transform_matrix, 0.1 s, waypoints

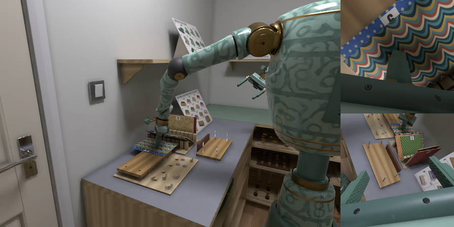R 469 151 330, -39 77 -50, 56 63 54, 110. L 248 655 57, -5 19 -98, 96 29 1, 0. Base. Camera -781 484 507, 96 9 -25, 10 -100 0
right matrix: -0.729 0.564 -0.387 0.469 0.074 0.628 0.775 0.151 0.680 0.536 -0.500 0.330; gripper: 0.110
left matrix: -0.291 0.956 -0.046 0.248 0.937 0.295 0.187 0.655 0.192 0.012 -0.981 0.057; gripper: 0.000
base: 0.000 0.000 0.000

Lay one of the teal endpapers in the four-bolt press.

right matrix: -0.730 0.561 -0.389 0.469 0.075 0.632 0.772 0.151 0.679 0.535 -0.503 0.330
left matrix: -0.300 0.952 -0.054 0.233 0.936 0.305 0.175 0.651 0.183 0.002 -0.983 0.056
base: 0.000 0.000 -0.001
